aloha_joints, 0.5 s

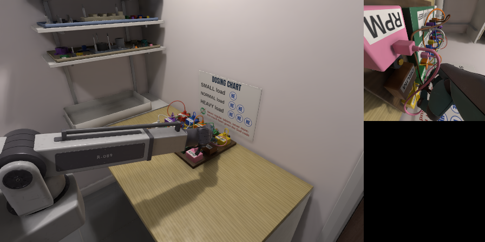R joints 14 77 126 63 -41 -142, 799 -80 83, 77 -22 -60, 30 95 3, 0, tips 17 37 104, 19 59 104, 7 32 69, -8 28 62, -17 31 55. Torso joints 702. Base. Camera 69 -609 693, 60 63 -49, 72 -70 -3
[0.250, 1.338, 0.126, 1.100, -0.712, -2.480, 0.00, 0.017, 0.037, 0.104, 0.019, 0.059, 0.104, 0.007, 0.032, 0.069, -0.008, 0.028, 0.062, -0.017, 0.031, 0.055, 0.702, 0.000, 0.000, 0.000]

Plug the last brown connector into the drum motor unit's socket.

[0.250, 1.320, 0.130, 1.114, -0.708, -2.495, 0.01, 0.019, 0.051, 0.094, 0.022, 0.043, 0.093, 0.007, 0.032, 0.069, -0.008, 0.029, 0.062, -0.016, 0.031, 0.055, 0.702, 0.000, 0.000, 0.000]
